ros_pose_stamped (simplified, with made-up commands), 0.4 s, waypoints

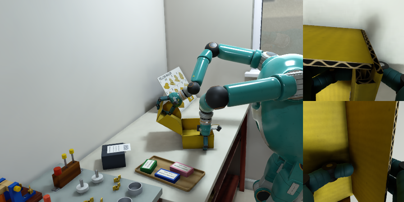R 657 -63 167, 85 9 -51, 51 5 86, 3, tips 0 -9 125, 12 12 132, -12 12 133. L 403 72 -3, 7 -1 -100, -12 99 -2, 3, tips 0 14 127, 12 -7 125, -12 -6 127. Base. Camera 393 1382 693, 20 -93 -30, -98 -18 -7
right_pose: {position: {x: 0.6569, y: -0.0628, z: 0.1666}, orientation: {x: 0.584, y: 0.644, z: 0.369, w: 0.330}}
right_gripper: {position: 0.0034}
right_thumb: {thumb_x: 0.0000, thumb_y: -0.0088, thumb_z: 0.1251}
right_index: {index_x: 0.0115, index_y: 0.0119, index_z: 0.1325}
right_middle: {middle_x: -0.0115, middle_y: 0.0116, middle_z: 0.1328}
left_pose: {position: {x: 0.4034, y: 0.0715, z: -0.0027}, orientation: {x: -0.059, y: 0.998, z: -0.007, w: 0.034}}
left_gripper: {position: 0.0032}
left_thumb: {thumb_x: 0.0000, thumb_y: 0.0140, thumb_z: 0.1270}
left_index: {index_x: 0.0115, index_y: -0.0065, index_z: 0.1247}
left_middle: {middle_x: -0.0115, middle_y: -0.0063, middle_z: 0.1266}
base: {forward: 0.0000, left: 0.0000, turn_left: 0.000}

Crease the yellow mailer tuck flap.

right_pose: {position: {x: 0.6453, y: -0.0646, z: 0.1723}, orientation: {x: 0.613, y: 0.673, z: 0.304, w: 0.279}}
right_gripper: {position: 0.0549}
right_thumb: {thumb_x: 0.0000, thumb_y: -0.0444, thumb_z: 0.1437}
right_index: {index_x: 0.0115, index_y: 0.0447, index_z: 0.1458}
right_middle: {middle_x: -0.0115, middle_y: 0.0445, middle_z: 0.1460}
left_pose: {position: {x: 0.4012, y: 0.0755, z: -0.0132}, orientation: {x: -0.062, y: 0.997, z: 0.001, w: 0.039}}
left_gripper: {position: 0.0037}
left_thumb: {thumb_x: 0.0000, thumb_y: 0.0155, thumb_z: 0.1269}
left_index: {index_x: 0.0115, index_y: -0.0065, index_z: 0.1246}
left_middle: {middle_x: -0.0115, middle_y: -0.0069, middle_z: 0.1270}
base: {forward: 0.0000, left: 0.0001, turn_left: 0.000}
